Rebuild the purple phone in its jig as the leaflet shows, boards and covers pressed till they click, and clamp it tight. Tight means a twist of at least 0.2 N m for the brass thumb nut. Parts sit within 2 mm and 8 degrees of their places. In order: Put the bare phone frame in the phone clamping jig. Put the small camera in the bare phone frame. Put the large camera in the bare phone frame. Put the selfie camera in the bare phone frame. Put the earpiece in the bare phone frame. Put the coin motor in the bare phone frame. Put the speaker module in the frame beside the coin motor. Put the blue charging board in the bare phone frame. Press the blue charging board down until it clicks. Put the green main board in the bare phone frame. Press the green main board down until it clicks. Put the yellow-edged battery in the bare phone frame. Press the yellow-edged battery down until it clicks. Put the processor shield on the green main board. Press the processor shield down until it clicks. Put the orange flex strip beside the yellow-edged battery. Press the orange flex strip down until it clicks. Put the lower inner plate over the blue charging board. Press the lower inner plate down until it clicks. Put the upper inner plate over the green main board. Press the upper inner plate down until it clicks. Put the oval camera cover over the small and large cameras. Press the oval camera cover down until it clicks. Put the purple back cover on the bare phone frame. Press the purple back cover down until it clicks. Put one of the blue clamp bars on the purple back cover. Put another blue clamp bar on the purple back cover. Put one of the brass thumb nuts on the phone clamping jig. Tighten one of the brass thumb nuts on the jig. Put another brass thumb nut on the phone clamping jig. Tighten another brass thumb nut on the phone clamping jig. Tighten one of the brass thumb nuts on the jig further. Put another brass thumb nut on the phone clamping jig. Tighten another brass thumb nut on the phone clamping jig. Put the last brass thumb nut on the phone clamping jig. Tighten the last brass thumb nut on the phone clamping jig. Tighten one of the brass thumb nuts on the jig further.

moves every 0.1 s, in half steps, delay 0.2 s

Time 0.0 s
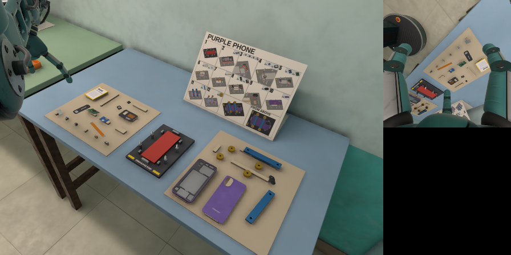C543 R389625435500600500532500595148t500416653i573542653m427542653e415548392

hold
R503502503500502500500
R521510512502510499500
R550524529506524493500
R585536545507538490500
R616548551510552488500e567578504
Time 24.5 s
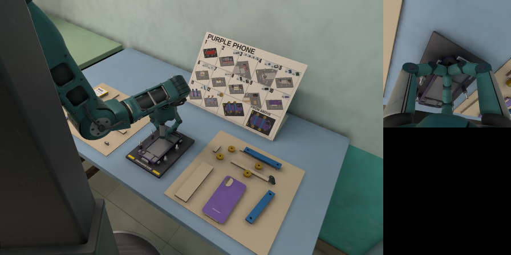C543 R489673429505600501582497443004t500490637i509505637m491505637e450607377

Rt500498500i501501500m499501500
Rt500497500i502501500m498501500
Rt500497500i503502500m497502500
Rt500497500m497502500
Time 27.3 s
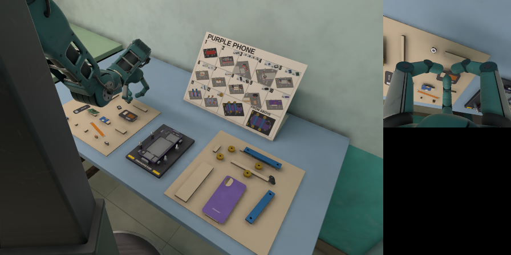C543 R449667476500600499569499428018t500483636i515509637m485509637e442600402

R496522505
hold
hold
R500500500
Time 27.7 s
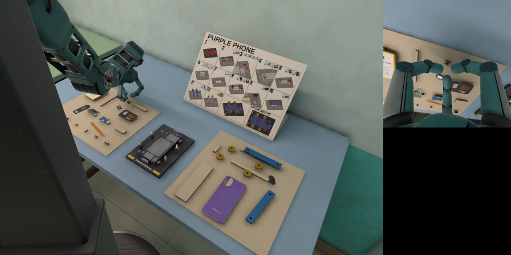C543 R445672480500600499568500426018t500483636i515509637m485509637e442599405

R500502500
R500516500
R502530499
R502530499
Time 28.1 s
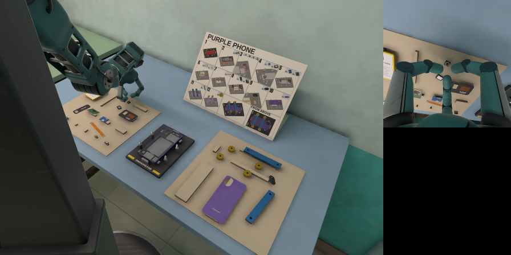C543 R445673480500600500568500426018t500483636i515509637m485509637e442599405

R501524498
R500516500
R500508500
R500502500
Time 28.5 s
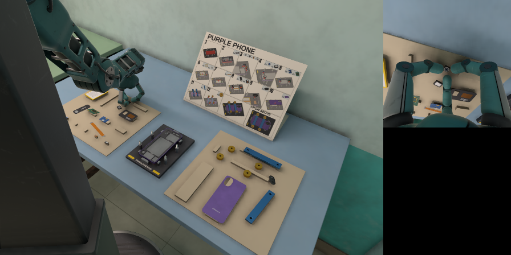C543 R446679480500600500568500426018t500483636i515509637m485509637e443597407

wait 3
Rt500505500i495497500m505497500
hold
Rt500505500
Rt500501499i498499498m502499498
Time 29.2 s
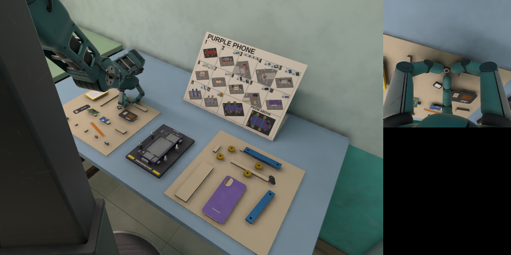C543 R446679480500600500568500426014t500485637i513508637m486508637e443597407

Rt500502498i496498497m504498497
Rt500503498
Ri495497497m505497497
hold
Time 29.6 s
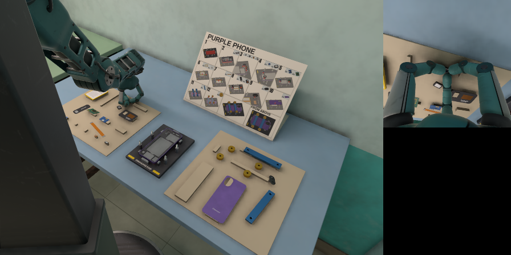C543 R446679480500600500568500426009t500487636i511506636m489507636e443597407

hold
R502476499
R509452490t500503498
R533444464500498500500
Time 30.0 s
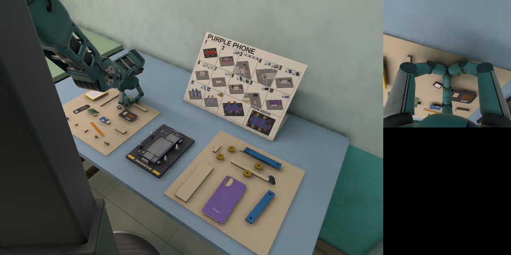C543 R446677480500600500568500426009t500487636i511506636m489506636e443598406

R558454433500494500500
R576472415500490500500
R584490407500486500500
R587502406498484499500
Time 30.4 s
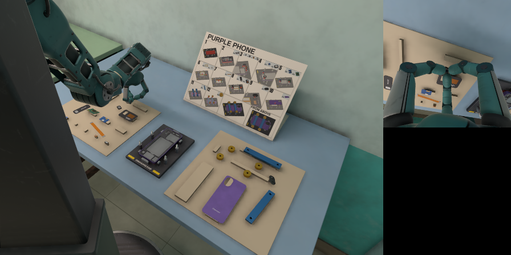C543 R456668468500600501570501429009t500487636i511506637m489506636e444604394

R586504408498484499500
R584504407498486499500
R582504409498486499500
R576502415498488499500
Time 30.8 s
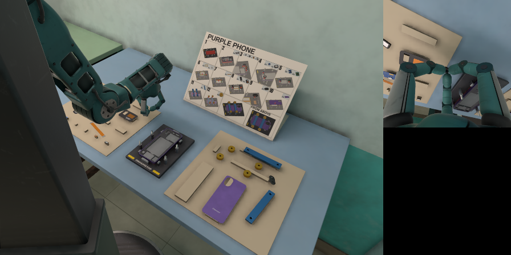C543 R474668449500600501578501437009t500487636i511506637m489506636e448606385

R566502427498492499500
R551502444498494499500
R536502460
R520500481498498499500
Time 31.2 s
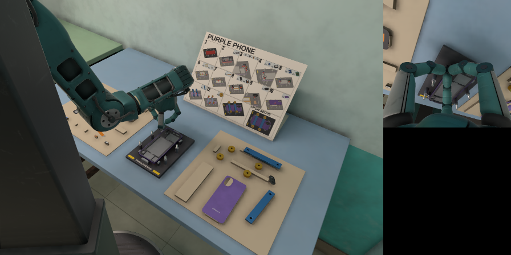C543 R488668434500600501582501442009t500487636i511506637m489506636e453606380

hold
hold
hold
R500510500501500488500
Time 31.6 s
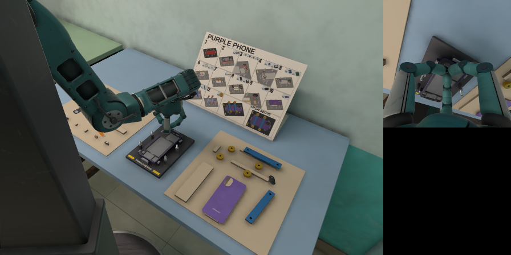C543 R491668431500600500582500443009t500487636i511506637m489506636e454606380

R500520500504500478500
R499522498502500484500
R498514499
R500510500501500498500
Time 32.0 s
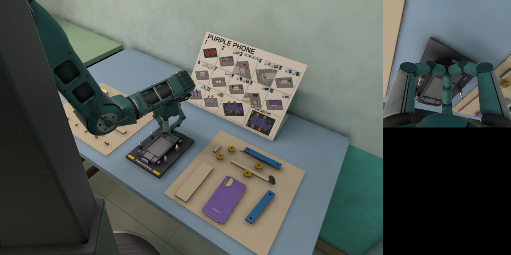C543 R491672431510600502582493443009t500487636i511506637m489506636e450607378

hold
R500502500
R498500499
R496500499
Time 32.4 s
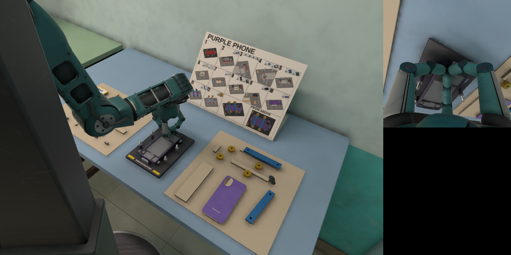C543 R491673431510599502582492443009t500487636i511506636m489506636e449608377

R496502499499500502500
R500502500499500512500
R502502501496500522500i496498498m504498498
R502502501498500516500t500501499i499499499m501499499
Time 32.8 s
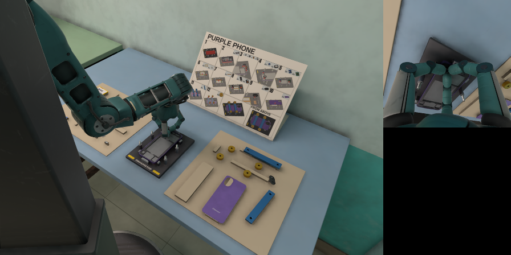C543 R490673431507600502582495443009t500487636i511506637m489506636e451607378

Rt500499500i501500500m499500500
Rt500498500i501501500m499501500
Rt500497500i502501500m498501500
R500500500t500497500i503502500m497502500
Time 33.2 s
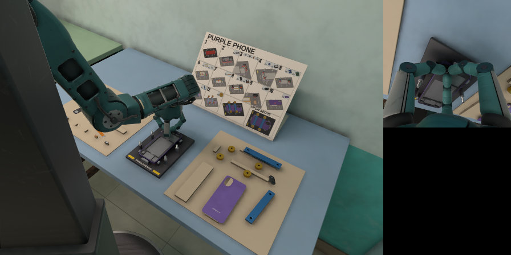C543 R491673431500600500582500443010t500487636i511506636m488507637e454606380

Ri503502501
Rt500498501i503502501
Rt500498501
R500494500
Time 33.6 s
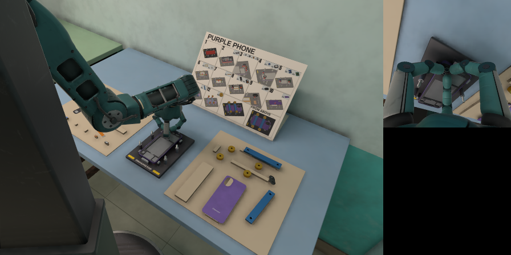C543 R490673431500600500582500443015t500484636i513508636m486508637e454606380

R500486500i502501501
R500472500
R500464500i500500499
R500474500t500501500i499500500
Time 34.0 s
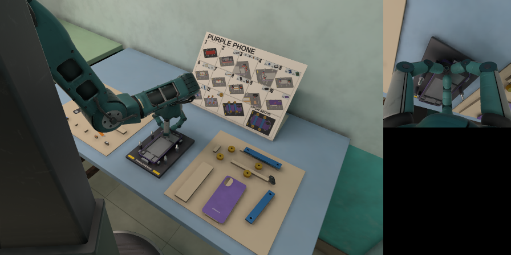C543 R491670431500600500582500443018t500483637i515509637m485508637e454606380

hold
hold
hold
R492496506503488497500t500501499i498499499m502499499
R486494515507474491500t500503498i496497497m504497497
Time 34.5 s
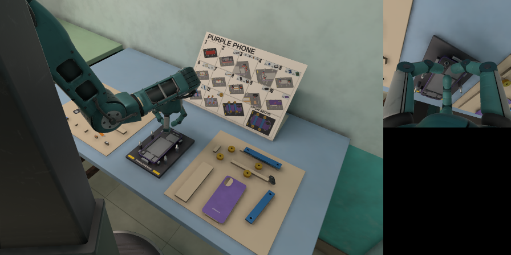C543 R491667431500600500582500443017t500484637i515508637m485508637e453606380

R494498529512460480500t500501499i499499499m501499499
R505502543518448472500t500500501i500500501m500500501
R504502547519440468500t500499501
R496502545515436469500
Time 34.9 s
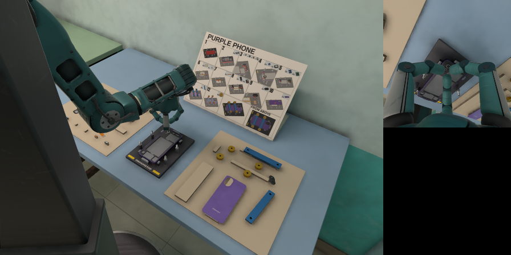C543 R490666436509599508592494462012t500485635i512507635m488507635e451606380

R489502540508436471500
R485502539506436473500
R479502538503434474500
R472502534501434475500
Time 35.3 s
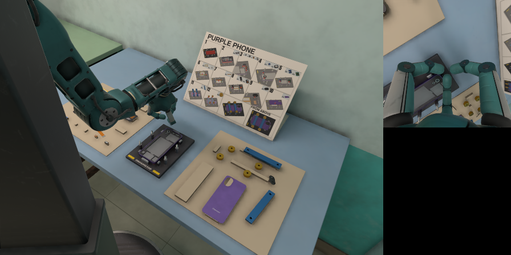C543 R489666445523594525597475505014t500484636i513508637m487508637e449607382

R465502530499434475500
R460502524496434476500
R457502521494432478500
R453500520492432477500
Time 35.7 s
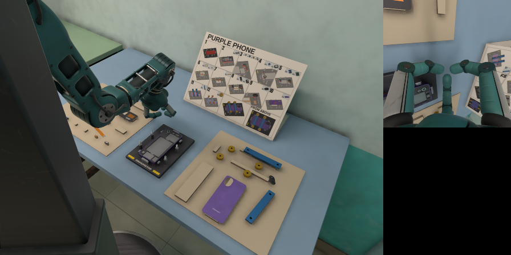C543 R483667452524589537577459548014t500484636i513508637m487508637e445607384

R450500515492434477500
R447500512492434477500
R444500507491434479500
R443498503491432479500
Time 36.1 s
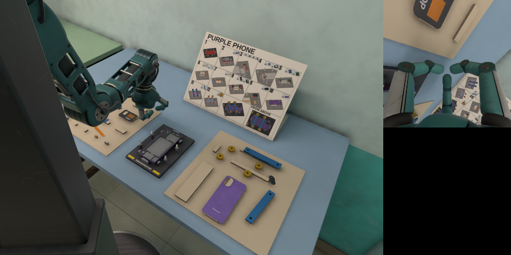C543 R472667456519588544538452579014t500484636i513508637m487508637e441607384

R444498499489432478500
R443498496489434478500
R442498492489434480500
R442496486489434480500
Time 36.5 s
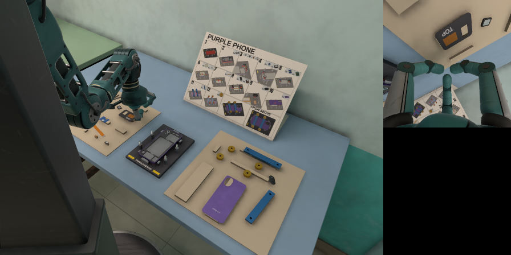C543 R460667456511589545487456589014t500484636i513508637m487508637e436609381

R443496480488432482500
R443498474486432484500
R447498466484434483500
R449498461482434483500
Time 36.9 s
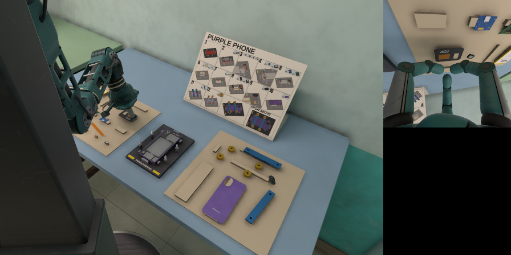C543 R448666453502591541441468574014t500484636i513508637m487508637e432610376

R453500454477434485500
R457500446475436487500
R462500442473436486500
R465500440472436488500
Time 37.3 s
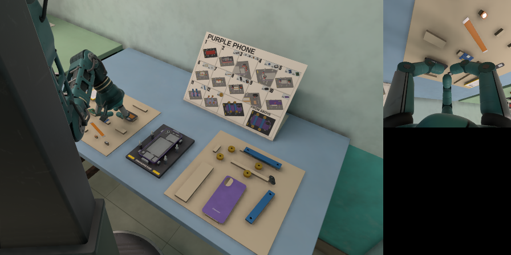C543 R438666443497596527410486541014t500484636i513508637m487508637e431611369

R466502443474436489500
R467504449476436491500
R466508466483440493500
R468512481490446497500
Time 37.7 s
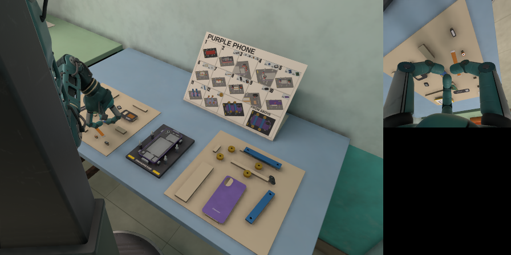C543 R429666429499600504400500491014t500484636i513508637m487508637e432611362

R475518493498458499500
R486520498499470502500
R494514498
R500504500500496500500
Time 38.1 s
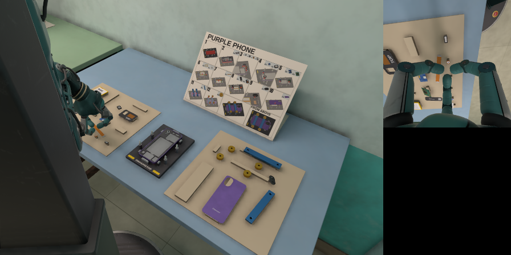C543 R424669426501600500408501462014t500484636i513508637m487508637e433611358

R500500500
hold
R500502500
R502516501
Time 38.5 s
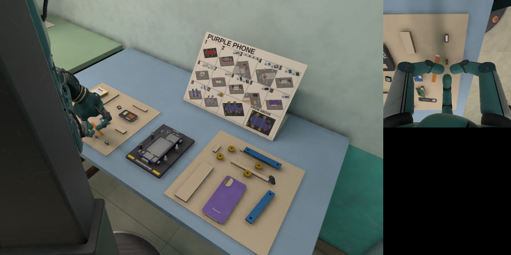C543 R424670426500600500409500458014t500484636i513508637m487508637e433611358

R504530499
R502530499
R500524500
R500516500
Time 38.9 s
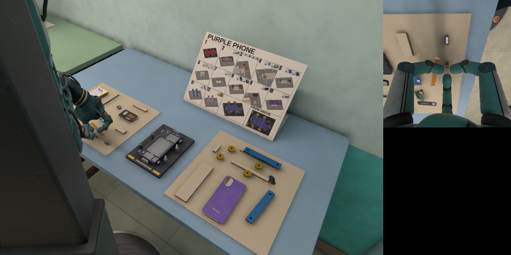C543 R425675426500600500409500458014t500484636i513508637m487508637e433611358

R500510500
hold
hold
hold
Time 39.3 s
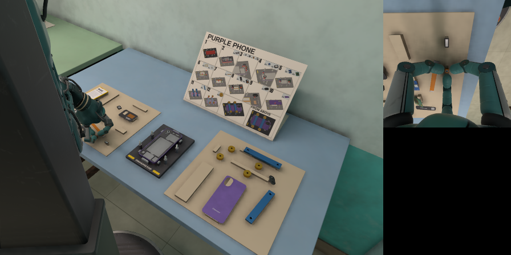C543 R425677426500600500409500458014t500484636i513508637m487508637e433611358

Rt500505500i495497500m504497500
hold
Rt500505500m505497500
Rt500504500i495497499m505497499
Rt500500499i499499499m501500499
Rt500502498i496498497m503498497
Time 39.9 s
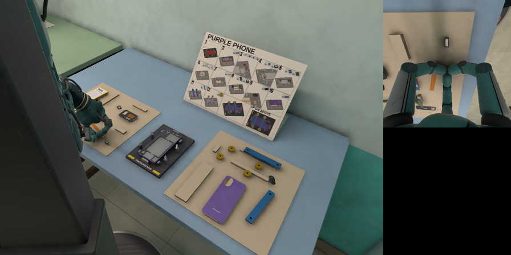C543 R425677426500600500409500458005t500489637i509505637m491505637e433611358

Rt500503497i495497495m504497496
hold
Rt500502499i496497497m503498498
hold
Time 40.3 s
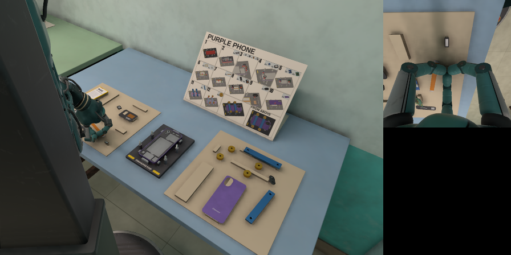C543 R425677426500600500409500458005t500489636i509505637m491505636e433611358

hold
R502478501
R510454501
R541442501
R574446502t500503498i495497496m504498497
R599464503
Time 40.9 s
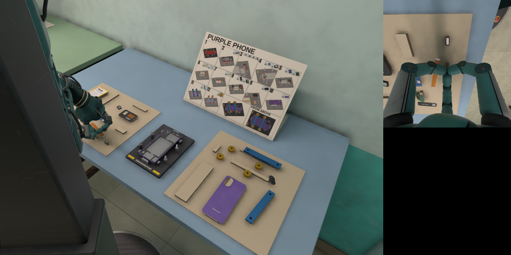C543 R426671427500600500409500458005t500489636i509505637m491505637e434611357

R611486504500498500500
R617498504
R615500505t500504497i494496495m505497496
R615500505
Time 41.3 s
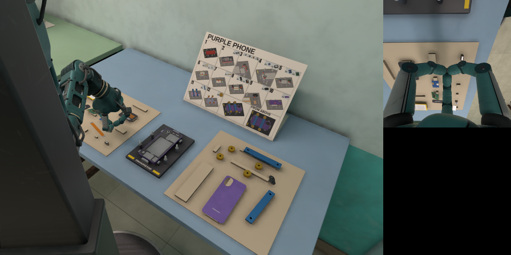C543 R447665427499600500410499457005t500489636i509505637m491505636e431610354

R617502506
R617500506m505497497
R615500505
R605504504
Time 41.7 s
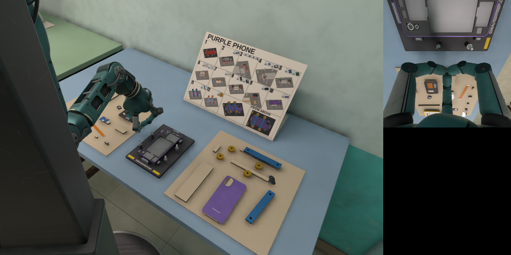C543 R471665429499600500410499457005t500489636i509505637m491505636e431611361

R590508505
R561516505
R537520502
R515514500
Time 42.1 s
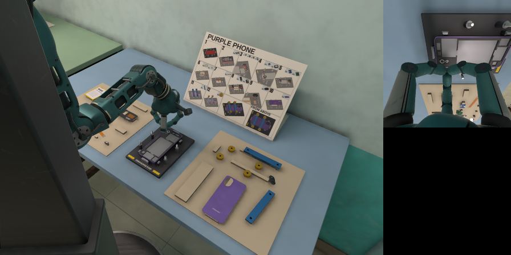C543 R492666430499600500410499457004t500489636i509505637m491505637e437610370

R504504501t500502498i496497496m503498497
hold
Ri496497497
R500500500502500499500i496497497m503498498
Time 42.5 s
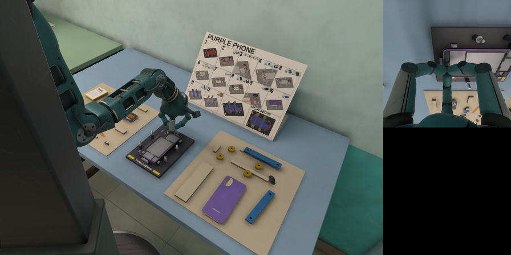C543 R495668430500600500410500457005t500489636i509505637m491505637e438610370

R500506500508500500500
R500512500515500500500
R500514500519502499500
R498514499519502499500
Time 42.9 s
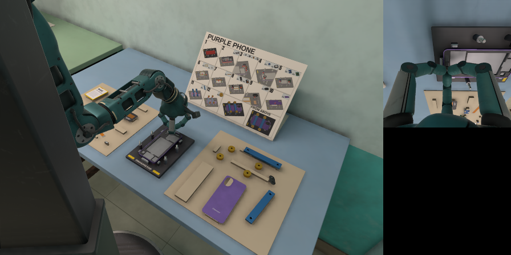C543 R495669430500600504410501457005t500489636i509505637m491505636e437610369

R500512500513500499500
R498514499
R500510500
hold
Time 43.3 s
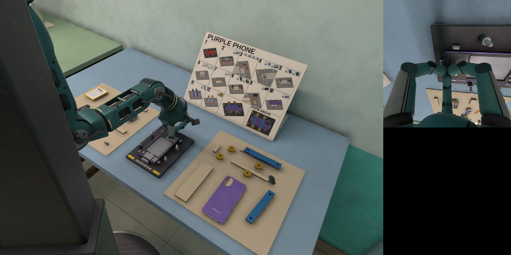C543 R495672430500599514410506458005t500489636i509505637m491505636e435611366

R501502498
R501502496
R501502496
R501502496t500503498i496496497m504497497
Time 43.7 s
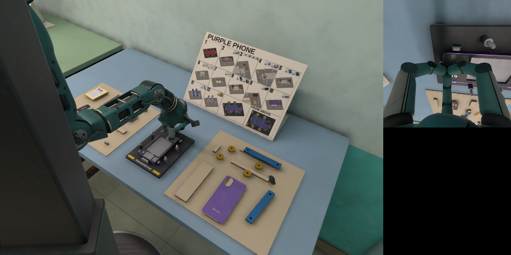C543 R495673430500599515410507458005t500489636i509505636m491505637e435611366

R501502498t500503499i497497498m503498498
R500502500t500502499i497497498
R499502502t500501499i499499499m501499499
Rt500499500i501500500m499500500
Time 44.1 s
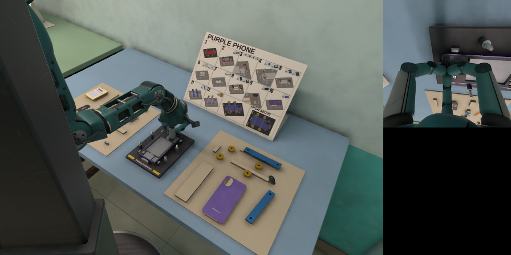C543 R495673430500599514410506458005t500489636i509505636m491505637e435611365

Rt500498500i501501500m499501500
Rt500497500i502501500m498501500
Rt500497500i503502501m497502500
Rm498501500
